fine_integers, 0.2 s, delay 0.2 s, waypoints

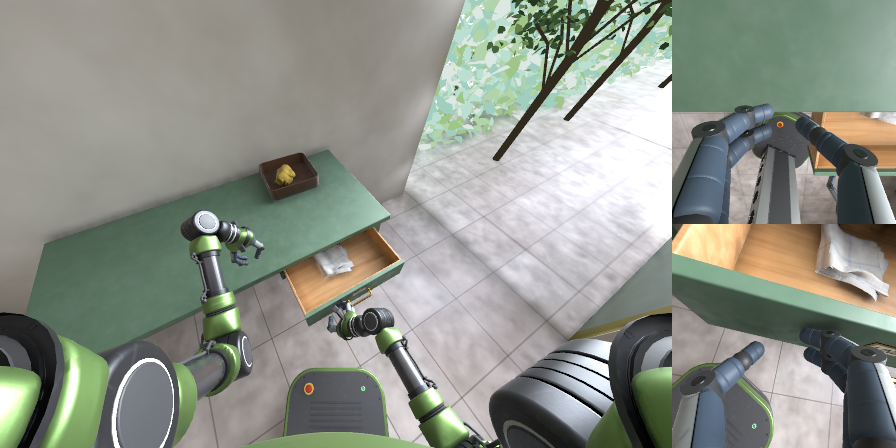R 370 -3 748, 57 33 -75, 70 -68 22, 38, tips 0 -29 145, 12 24 145, -12 28 147. L 510 307 922, 0 0 -100, 42 -91 0, 23, tips 0 21 145, 12 -19 147, -12 -19 147. Base. Head 0 52. Camera 106 -1 1636, 62 0 -79, 0 -100 0
36985,-299,74777,-26115,-12221,-10771,3769,0,-2907,14540,1151,2380,14491,-1152,2763,14676,51049,30721,92193,30692,6696,-54,2264,0,2056,14550,1152,-1899,14681,-1151,-1937,14651,0,0,0,9,9062

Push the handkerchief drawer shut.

45980,4710,74777,-25522,-12089,-12004,4424,0,-2933,14545,1151,3641,14853,-1151,2718,14641,51126,30858,92108,30679,6692,-72,2262,0,2035,14600,1152,-1967,14660,-1151,-1972,14666,-26,-64,-7,5,9064
